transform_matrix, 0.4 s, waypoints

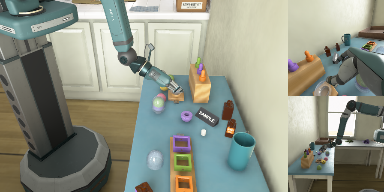R 660 201 92, 38 65 -66, 87 -50 0, 34, tips 15 13 124, 15 80 126, 6 44 73. Camera 1026 -543 617, -48 67 -57, 82 57 -2
matrix: 0.329 0.866 0.377 0.660 0.567 -0.500 0.655 0.201 0.756 -0.002 -0.655 0.092; gripper: 0.034; thumb: 0.015 0.013 0.124; index: 0.015 0.080 0.126; middle: 0.006 0.044 0.073

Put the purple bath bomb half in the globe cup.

matrix: 0.438 0.794 0.422 0.717 0.569 -0.608 0.554 0.098 0.696 -0.003 -0.718 0.080; gripper: 0.035; thumb: 0.015 0.012 0.124; index: 0.015 0.081 0.126; middle: 0.006 0.044 0.074
